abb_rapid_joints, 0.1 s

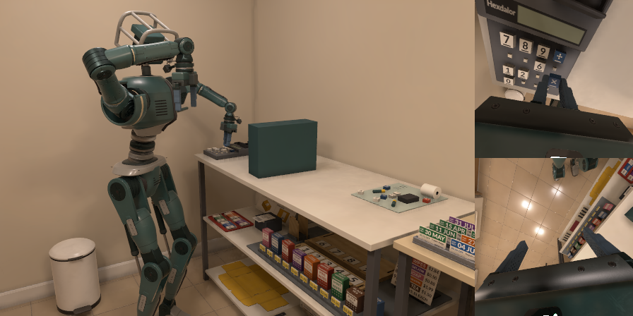R joints 147 55 -115 115 -53 98 -124, 342 -237 397, 0 0 -100, 0 100 0, 110. L joints 66 115 -97 108 98 -66 -137, 177 549 82, -10 -12 -99, 81 -59 -1, 22. Torso joints 469. Base. Camera 1031 -1536 562, -34 91 -24, 94 35 -2
T_ROB_R: MoveAbsJ [146.5,54.9,-115.3,115.3,-52.9,98.1,-124.2], vmax, fine, tool0;
T_ROB_R: g_MoveTo 110.0;
T_ROB_L: MoveAbsJ [65.7,115.3,-96.7,108.2,97.9,-66.4,-137.1], vmax, fine, tool0;
T_ROB_L: g_MoveTo 21.5;
Set_torso [469.4];
Set_base [0.0,0.0,0.0];

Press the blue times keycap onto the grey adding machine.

T_ROB_L: MoveAbsJ [65.3,114.3,-98.3,107.7,97.2,-64.3,-140.3], vmax, fine, tool0;
T_ROB_L: g_MoveTo 12.0;
Set_base [0.2,-0.1,0.0];
